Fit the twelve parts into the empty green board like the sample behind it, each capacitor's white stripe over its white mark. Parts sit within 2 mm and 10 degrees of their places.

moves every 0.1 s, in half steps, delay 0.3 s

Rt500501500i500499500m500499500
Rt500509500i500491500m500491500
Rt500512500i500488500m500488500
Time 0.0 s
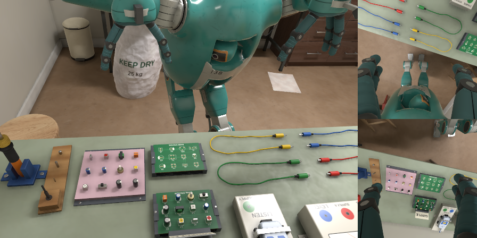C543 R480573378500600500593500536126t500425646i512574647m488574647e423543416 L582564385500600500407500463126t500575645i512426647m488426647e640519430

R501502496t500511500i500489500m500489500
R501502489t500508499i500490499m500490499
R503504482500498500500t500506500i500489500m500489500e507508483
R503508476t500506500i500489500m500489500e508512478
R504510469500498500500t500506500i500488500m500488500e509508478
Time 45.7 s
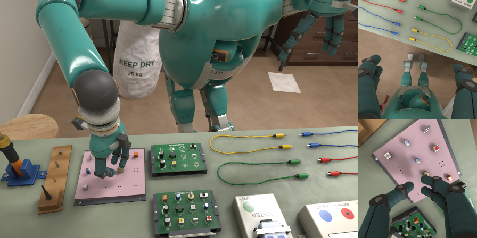C543 R466622336501600508538492592012t500485646i512514646m488513646e437546397 L582564385500600500407500463126t500575645i512426647m488426647e640519430

R479522488
R491522497
R498520501
R502516499
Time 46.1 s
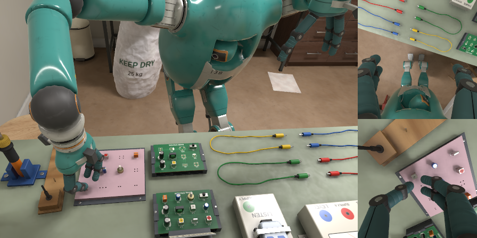C543 R454626330501600508535493594012t500485646i512514646m488513646e438547395 L582564384500600500407500463126t500575645i512426647m488426647e640519430

R502510499
R500506500
R500506500
hold
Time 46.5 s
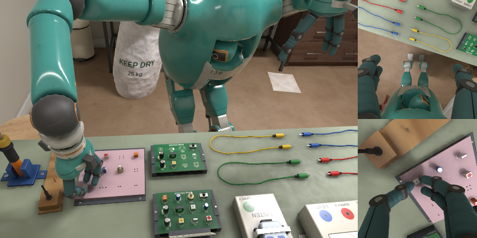C543 R453630330501600507535493594012t500485646i512514646m488513646e439547394 L582564385500600500407500463126t500575645i512426647m488426647e640519430

R500500500
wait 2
R500500500500498500500t500505500i500496500m500497501
Rm500496501
R500498500t500505500i500495500m500496500
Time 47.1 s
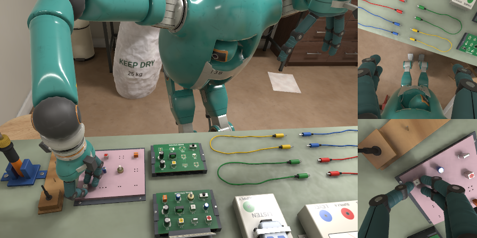C543 R453631330500600507535493594012t500485646i512514646m488513646e439547394 L582564384500600500407500463126t500575645i512426647m488426647e640519430

Rt500503500i500498500m500494500
Rt500500499i500500499m500494500
Rt500502499i500498499m500497499
Rt500505498i500496499
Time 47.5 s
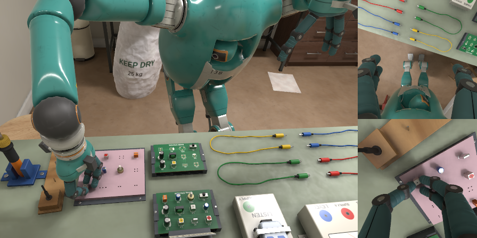C543 R453631330500600507534493594005t500489646i512511647m488510647e439547394 L582564384500600500407500463126t500575645i512426647m488426647e640519430

Rt500507497i500494498m500499498
Rt500506498
R500494500
R500486500i500493498
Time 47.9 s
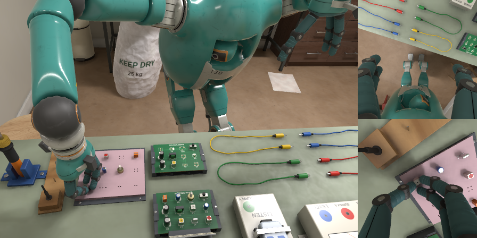C543 R453631330500600507534493594002t500490645i512512647m488506646e439547394 L582564384500600500407500463126t500575645i512426647m488426647e640519430

R500476500
R504468501
R518466509500502500500
R537466515
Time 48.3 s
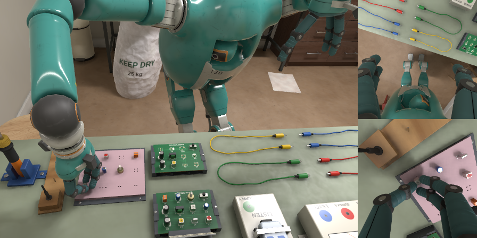C543 R453629330500600507534493594000t500491645i512512647m488505645e439547394 L582564384500600500407500463126t500575645i512426647m488426647e640519430

R563474525502504499500
R586482537504506501500
R601490542503506501500
R608498546502506499500e513496489
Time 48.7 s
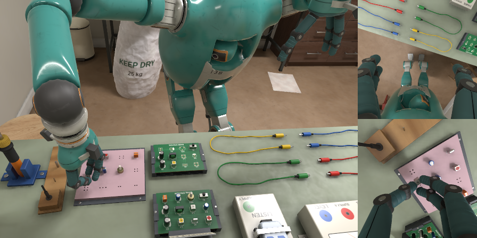C543 R457622331501600507535493594000t500491645i512512647m488505645e437546396 L582564384500600500407500463126t500575645i512426647m488426647e640519430

R609502548504506499500
R609502548504506499500
R612502545504506499500
R606508545504506499500
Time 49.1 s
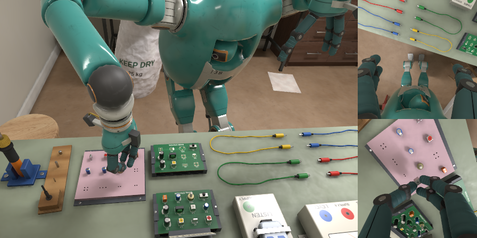C543 R475620338500600508538492592000t500491645i512512647m488505645e439544395 L582564384500600500407500463126t500575645i512426647m488426647e640519430

R591512539504506499500e546490472
R574514532e540496476
R547516520502502499500
R525514511
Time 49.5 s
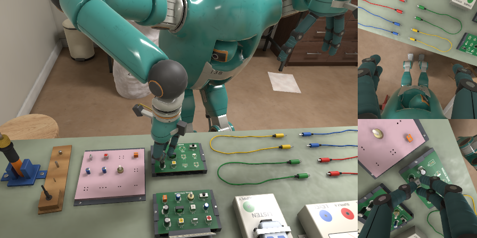C543 R501621350501599511543490590000t500491645i512512647m488505645e448541389 L582564385500600500407500463126t500575645i512426647m488426647e640519430

R508514504
R503514501
R499510498
R500508500
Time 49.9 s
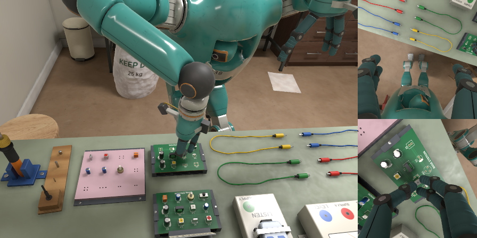C543 R512623354501599512545489589000t500491645i512512647m488505645e455540386 L582564384500600500407500463126t500575645i512426647m488426647e640520430

hold
R498504501
hold
Rt500503499i500492497
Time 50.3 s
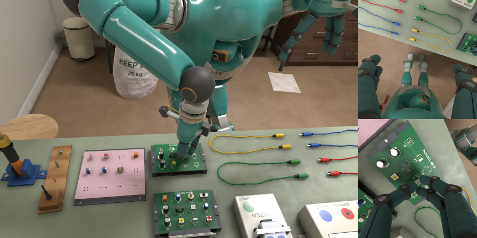C543 R513626354501599512544489589000t500491645i512512647m488505645e455540385 L582564384500600500407500463126t500575645i512426647m488426647e640520430

hold
hold
R502500499500502500500
R501500497500504500500
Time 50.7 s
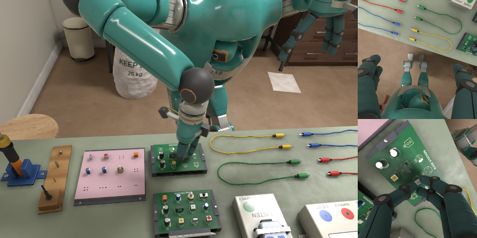C543 R513627355501599512544489589000t500491645i512512647m488505645e455541385 L582564385500600500407500463126t500575645i512426647m488426647e640520430

R499502498500504500500
R500504500
R500504500500502500500
R500504500
